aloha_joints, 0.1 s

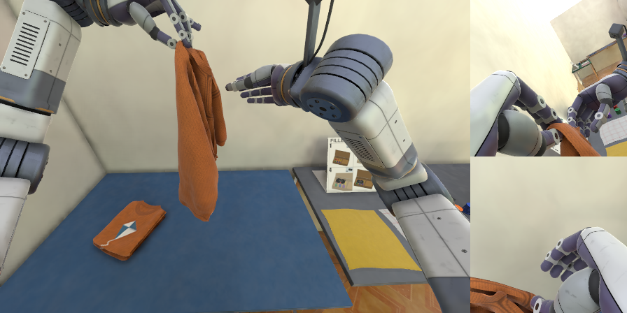R joints 83 26 -42 123 39 -90 129, 529 -5 625, 46 85 -26, 88 -47 0, 32, tips 15 23 124, 21 70 125, 4 70 125, -12 70 122, -27 72 109. L joints 99 32 -42 66 131 -80 -26, 539 101 700, -6 -67 -74, -13 74 -66, 0, tips 15 -36 125, 21 -50 126, 7 -48 126, -12 -47 122, -28 -88 110. Torso joints 749. Base. Head 0 34. Camera 138 0 699, 82 0 -57, 0 -100 0
[1.726, 0.558, -0.737, 1.151, 2.284, -1.399, -0.453, 0.00, 0.015, -0.036, 0.125, 0.021, -0.050, 0.126, 0.007, -0.048, 0.126, -0.012, -0.047, 0.122, -0.028, -0.088, 0.110, 1.452, 0.447, -0.730, 2.144, 0.677, -1.569, 2.255, 0.33, 0.015, 0.023, 0.124, 0.021, 0.070, 0.125, 0.004, 0.070, 0.125, -0.012, 0.070, 0.122, -0.027, 0.072, 0.109, 0.749, 0.000, 0.000, 0.000, 0.001, 0.601]

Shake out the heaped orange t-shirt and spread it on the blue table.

[1.726, 0.559, -0.737, 1.152, 2.284, -1.398, -0.451, 0.00, 0.019, -0.071, 0.107, 0.019, -0.030, 0.116, 0.005, -0.038, 0.121, -0.012, -0.048, 0.122, -0.028, -0.089, 0.109, 1.455, 0.417, -0.779, 2.109, 0.635, -1.542, 2.272, 0.33, 0.015, 0.023, 0.124, 0.021, 0.070, 0.125, 0.004, 0.070, 0.125, -0.012, 0.070, 0.122, -0.028, 0.072, 0.109, 0.749, 0.000, 0.000, 0.000, 0.001, 0.604]
